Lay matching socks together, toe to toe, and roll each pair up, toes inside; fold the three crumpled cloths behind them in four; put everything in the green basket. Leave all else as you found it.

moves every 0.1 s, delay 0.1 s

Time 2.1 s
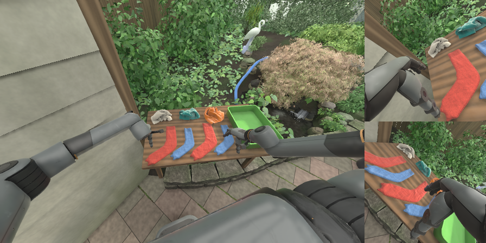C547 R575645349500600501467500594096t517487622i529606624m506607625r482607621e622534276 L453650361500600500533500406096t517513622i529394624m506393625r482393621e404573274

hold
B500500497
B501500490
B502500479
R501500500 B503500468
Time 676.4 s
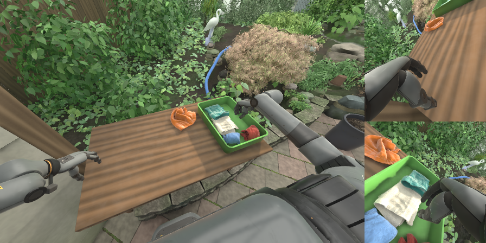C547 R594629391500600499467501594020t517528624i525565625m506565625r486565621e614581280 L397635306501600500465500406070t516496624i527410625m506410625r484410621e377532214

R473498504500505500500t500498500
R468498505500506499500
R464498506501507500500t500498500i500502500m500502500r500502500
R461498506501507500500
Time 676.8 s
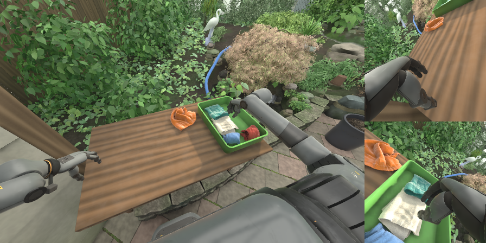C547 R582629393500600499475501597023t517527624i525567625m506567625r486567621e611583282 L397635306501600500465500406070t516496624i527410625m506410625r484410621e377531214

R460498505500508500500t500498500i500502500m500502500r500502500
R459498505500508500500
R461499505500508500500t500498500i500502500m500502500r500502500
R463499504500508500500
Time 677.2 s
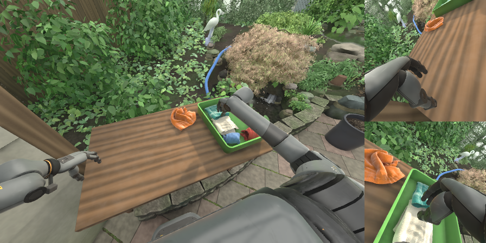C547 R564628395500600500487500599027t517525624i525569625m506569625r485569621e605589288 L397635306501600500465500406070t516496624i527410625m506410625r484410621e377531214

R465500503500508500500t500498500i500502500m500502500
R466502503500509500500r500501500
R466504503500509500500t500498500
R465505503500510500500i500501500m500501500r500502500
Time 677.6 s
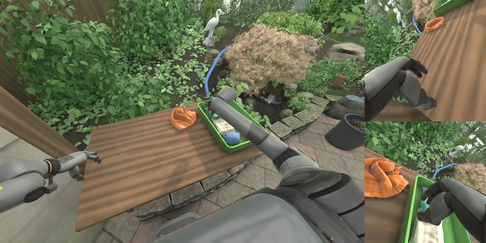C547 R549628397500600500500500600031t517523624i526571625m506571625r485571621e595593294 L397634306501600500465500406070t516496624i527410625m506410625r484410621e377531214

R465506502500510500500
R466507502500510500500t500499500i500501500m500501500
R467508502500511500500t500499500i500501500
R468509502500511500500t500498500i500501500m500502500r500501500
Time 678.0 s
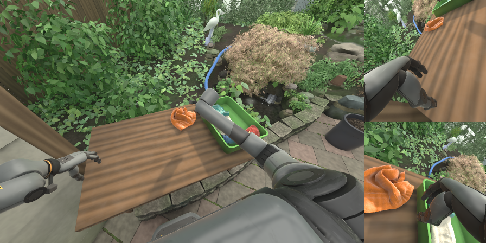C547 R534631398500600500516500599033t517522624i526572625m506572625r485572621e584598300 L397635306501600500465500406070t516496624i527410625m506410625r484410621e377531214

R469510502500510500500i500501500
R471510501500509500500i500501500
R475510501500508499500i500501500
R477511501500508500500
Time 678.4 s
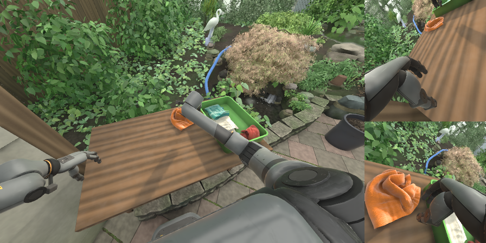C547 R521636399500600499530501595036t517521624i526573625m506573625r485573621e571600304 L397635306501600500465500406070t516496624i527410625m506410625r484410621e377531214

R479512501500507500500
R480512502500507500500
R481514502500506500500
R481515501500506500500
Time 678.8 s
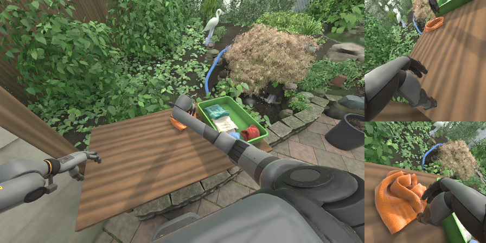C547 R511641399500600499541501591036t517521624i526573625m506573625r485573621e560600307 L397635306501600500465500406070t516496624i527410625m506410625r484410621e377531214

R483516501500506500500e481496504
R486516501500505501500e483495503
R490515501500504501500e487497501
R494514500
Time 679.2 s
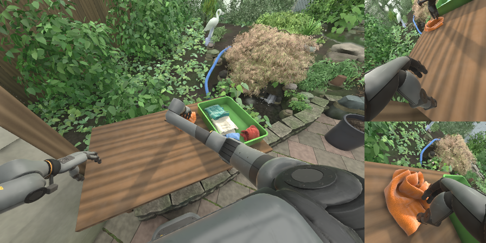C547 R504649400499600499548501588036t517521624i526573625m506573625r485573621e552599308 L397635306501600500465500406070t516496624i527410625m506410625r484410621e377532215

R497512500499501500500
R500511500
R500511500500500501500
R500511500
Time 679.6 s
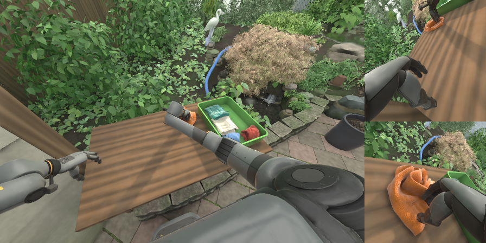C547 R503654400499600498550502587036t517521624i526573625m506573625r485573621e548599308 L397635306501600500465500406070t516496624i527410625m506410625r484410621e377532215

R500510500499500500500
R501509500499500500500
R500507500
R501507500
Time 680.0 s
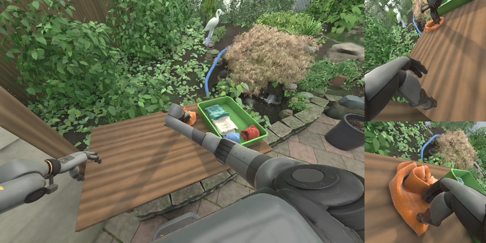C547 R503658400499600497549503587036t517521624i526573625m506573625r485573621e547599308 L397635306501600500465500406070t516496624i527410625m506410625r484410621e377532215

R500506500
R500505500500500501500
R500503500
Rt500499500
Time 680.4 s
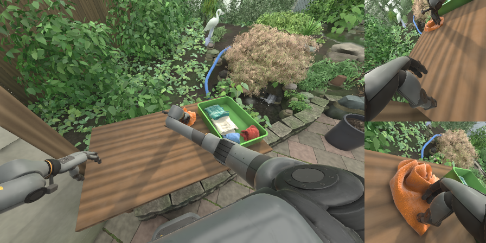C547 R503660400498600497549504587036t516520624i526573625m506573625r485573621e546599308 L397635306501600500465500406070t516496624i527410625m506410625r484410621e377532215

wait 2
R499502498 L500500500
R498502497t501499500
R497502495
R496503493m500501499
